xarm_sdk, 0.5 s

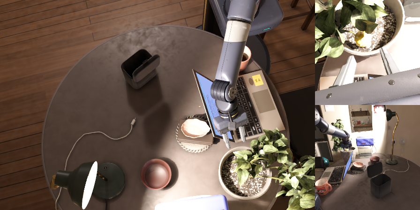R 671 -242 210, 61 10 -79, 16 -99 0, 50. Camera 942 -511 1450, -36 2 -93, 24 97 -7
arm.set_servo_cartesian([670.6, -241.6, 209.8, -179.7, -38.1, 8.7])
arm.set_gripper_position(387)

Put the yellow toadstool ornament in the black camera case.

arm.set_servo_cartesian([715.0, -234.2, 188.1, -179.7, -38.2, 8.8])
